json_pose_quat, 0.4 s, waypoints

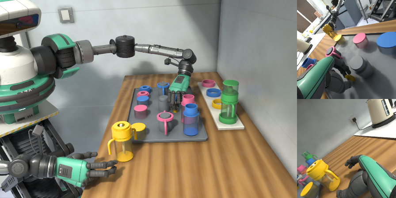R 549 23 47, -2 94 -34, 100 3 0, 74, tips 15 2 124, 24 91 125, 6 92 125, -10 40 66, -21 39 60. L 486 475 35, 1 0 -100, -14 99 0, 14, tips 15 -31 125, 24 -62 126, 7 -59 126, -10 -41 66, -21 -39 60. Base. Camera 1083 -321 516, -63 66 -41, 74 67 -5
{"right": {"position": [0.549, 0.023, 0.047], "rotation": [0.410, -0.571, -0.587, -0.402], "gripper": 0.074, "thumb": [0.015, 0.002, 0.124], "index": [0.024, 0.091, 0.125], "middle": [0.006, 0.092, 0.125], "ring": [-0.010, 0.040, 0.066], "little": [-0.021, 0.039, 0.060]}, "left": {"position": [0.486, 0.475, 0.035], "rotation": [0.005, -0.070, 0.998, 0.001], "gripper": 0.014, "thumb": [0.015, -0.031, 0.125], "index": [0.024, -0.062, 0.126], "middle": [0.007, -0.059, 0.126], "ring": [-0.010, -0.041, 0.066], "little": [-0.021, -0.039, 0.060]}, "base": [0.000, 0.000, 0.000]}

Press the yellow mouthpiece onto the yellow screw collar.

{"right": {"position": [0.549, 0.023, 0.046], "thumb": [0.015, 0.003, 0.124], "middle": [0.006, 0.091, 0.125]}, "left": {"position": [0.486, 0.472, 0.059], "rotation": [0.005, -0.072, 0.997, 0.001], "gripper": 0.000, "thumb": [0.016, -0.048, 0.120], "index": [0.023, -0.053, 0.124], "middle": [0.006, -0.054, 0.123], "ring": [-0.010, -0.041, 0.062], "little": [-0.020, -0.039, 0.056]}}
